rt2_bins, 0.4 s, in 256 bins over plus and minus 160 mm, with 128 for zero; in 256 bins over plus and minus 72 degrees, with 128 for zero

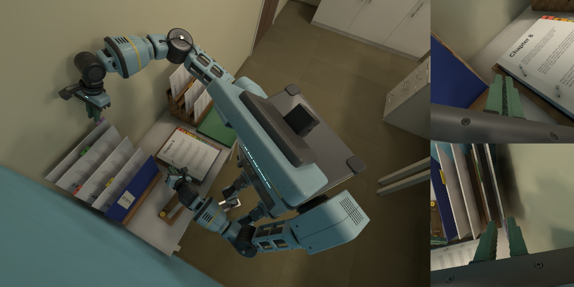R 568 -437 452, 36 8 -93, 57 -81 14, 17. L 372 -260 119, 11 -89 -44, -79 19 -58, 4. Base. Camera 402 170 1126, -26 -41 -87, -90 44 6

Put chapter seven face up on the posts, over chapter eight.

0 145 137 107 128 128 128 216 128 128 128 128 128 128 239 128 128 128
